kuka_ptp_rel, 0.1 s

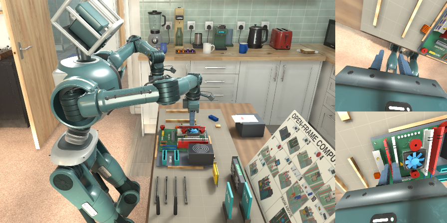R joints 99 -1 -104 73 -77 79 70, 468 70 93, 0 1 -100, 3 -100 -1, 9. L joints 123 70 -114 138 -77 87 74, 301 250 149, 0 0 -100, 15 -99 0, 39. Torso joints 392. Base. Camera 376 -1080 683, -2 91 -42, 100 2 0

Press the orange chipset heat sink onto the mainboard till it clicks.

R: PTP_REL {A1 0.84, A2 3.16, A3 0.65, A4 1.07, A5 0.15, A6 1.31, A7 -6.69}
R: GRIP(37.3)
L: PTP_REL {A1 -1.15, A2 -3.79, A3 -1.17, A4 -2.19, A5 -0.79, A6 -2.60, A7 9.48}
L: GRIP(37.2)
